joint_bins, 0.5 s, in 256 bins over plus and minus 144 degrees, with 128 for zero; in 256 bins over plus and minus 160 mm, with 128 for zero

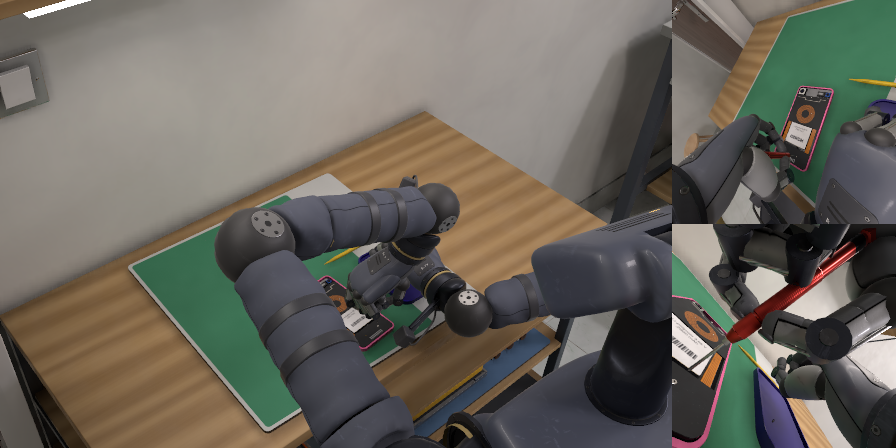R joints 64 28 -93 109 -24 -74 80, 608 -21 835, 77 -5 -64, 62 31 72, 0, tips 35 65 102, 21 42 64, 5 40 64, -10 38 59, -22 38 55. L joints 107 12 -110 97 97 -98 155, 478 51 852, -10 -17 -98, -24 -95 19, 0, tips 18 -36 106, 19 -57 108, 6 -45 63, -10 -43 56, -22 -42 51. Torso joints 560. Base. Camera -283 470 1796, 69 -31 -66, -39 -92 2

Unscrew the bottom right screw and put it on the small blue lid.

128 128 128 128 128 128 128 0 128 128 128 128 128 128 128 128 128 128 128 128 128 128 128 129 129 127 132 123 131 117 0 128 128 128 128 128 128 128 128 128 128 128 128 128 128 128 128 128 128 128
